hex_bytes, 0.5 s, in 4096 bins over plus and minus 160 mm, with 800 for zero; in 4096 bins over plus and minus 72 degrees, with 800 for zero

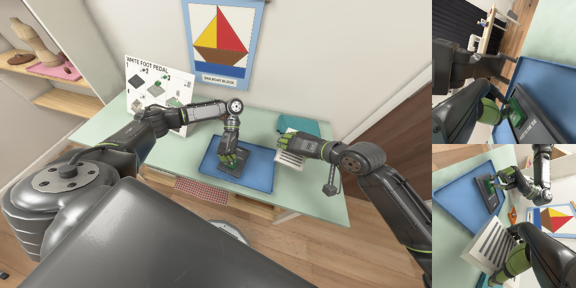R 301 467 312, 28 81 52, -89 1 46, 96, tips 15 -10 124, 21 102 125, 4 99 126, -13 99 123, -27 92 108. L 63 537 295, 36 87 -32, 59 5 80, 0, tips 15 -37 124, 16 -59 125, 7 -46 62, -10 -43 56, -22 -42 51. Base. Head 28 54. Camera 590, 0 81 59, 100 0 0

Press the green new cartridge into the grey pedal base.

80080080080080080028D80080080080080080080080080080080080080080080081E7FE832800800800FF97EC8017FE7F87F3800800800800800800800800800800800800800800800
